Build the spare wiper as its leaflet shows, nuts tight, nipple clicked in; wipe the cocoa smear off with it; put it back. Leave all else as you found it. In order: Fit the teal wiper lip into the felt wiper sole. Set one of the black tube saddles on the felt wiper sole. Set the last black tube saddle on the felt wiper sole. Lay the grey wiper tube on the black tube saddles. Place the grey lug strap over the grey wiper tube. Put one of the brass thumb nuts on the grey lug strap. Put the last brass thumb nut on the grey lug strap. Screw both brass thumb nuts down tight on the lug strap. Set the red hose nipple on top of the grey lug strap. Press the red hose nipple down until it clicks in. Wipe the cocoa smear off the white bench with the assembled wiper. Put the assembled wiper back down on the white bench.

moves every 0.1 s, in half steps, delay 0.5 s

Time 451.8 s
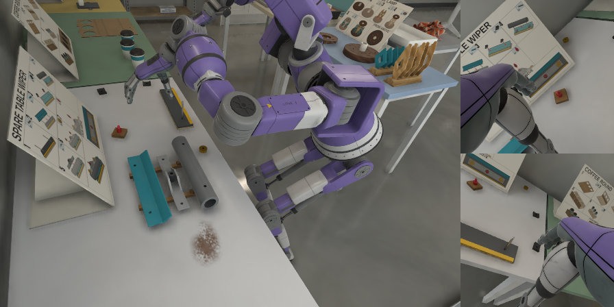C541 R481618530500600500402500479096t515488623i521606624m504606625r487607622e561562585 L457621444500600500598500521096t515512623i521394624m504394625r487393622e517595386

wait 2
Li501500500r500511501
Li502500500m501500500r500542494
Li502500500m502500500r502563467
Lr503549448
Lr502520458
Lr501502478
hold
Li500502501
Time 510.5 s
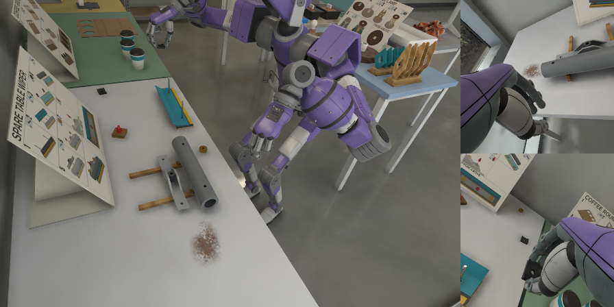C541 R447616533487599494409486461027t514522625i524563625m506565625r490543555e480610611 L538632405499600500555500584018t515470624i524437626m506437626r490460566e616622413

hold
hold
hold
R502502500
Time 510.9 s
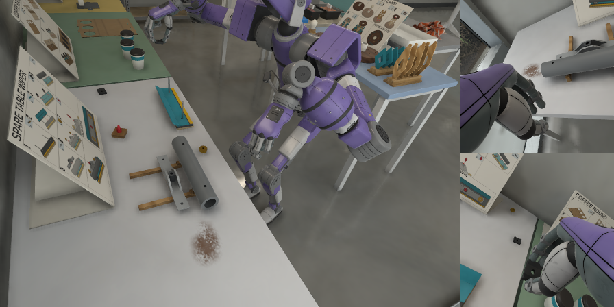C541 R446613534486599494408485465027t514522625i524563625m506565625r490543555e480606611 L538632405499600500555500584018t515470624i524437626m506437626r490460566e616622413

R502506498502500498500e498498498
R501510494e498496498
R503514490502502498500e495496497
R504518485502502498500e491504491
R506522483501502496500e488506486
R507526481e488514484
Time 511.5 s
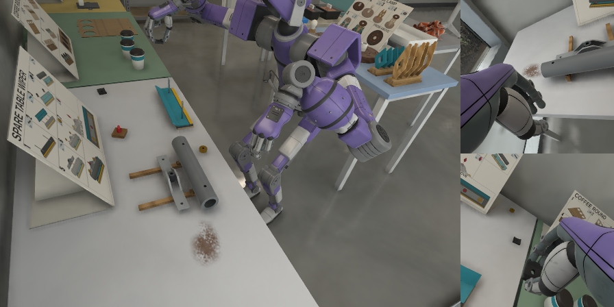C541 R447614534487599495408486465027t514522625i524563625m506565625r490543555e480607611 L538632405499600500555500584018t515470624i524437626m506437626r490460566e616622413

R510528474501500494500e482522474
R514534468501500492500e479524465
R515536462503500493500e477518463
R517534463503498493500e479508469
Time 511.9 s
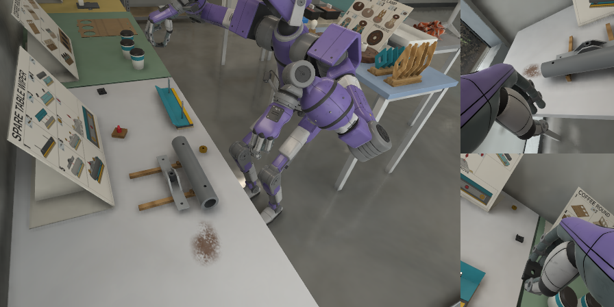C541 R447617531488599496407487466027t514522625i524563625m506565625r490543555e478607609 L538632405499600500555500584018t515470624i524437626m506437626r490460566e616622413

R517528465501498494500e484498472
R514524472501500494500e487492478
R515520476501500494500e487492482
R513518480501498494500e490492487
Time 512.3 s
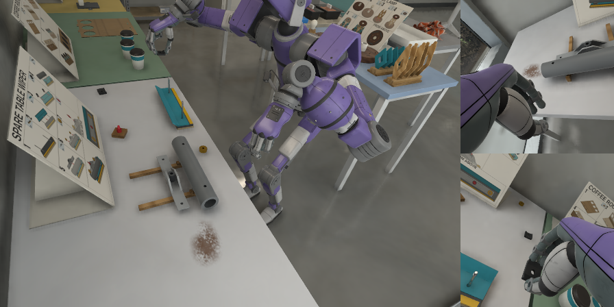C541 R450624525493600497406492466027t514522625i524563625m506565625r490543555e474611603 L538632405499600500555500584018t515470624i524437626m506437626r490460566e616622413

R508512485501498496500e493490493
R505508491e497490492
R503504495e499494494
hold
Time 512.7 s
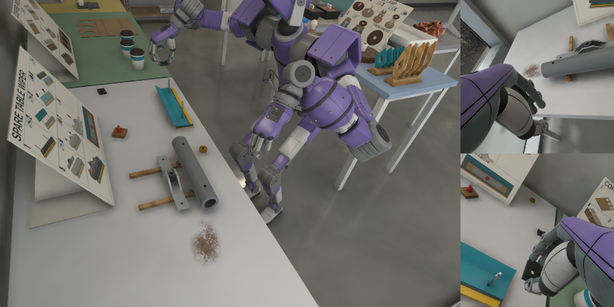C541 R454631518498600499406498465027t514522625i524563625m506565625r490543555e470610597 L538632405499600500555500584018t515470624i524437626m506437626r490460566e616622413

hold
R507506491
R514514482500502500500
R517516479
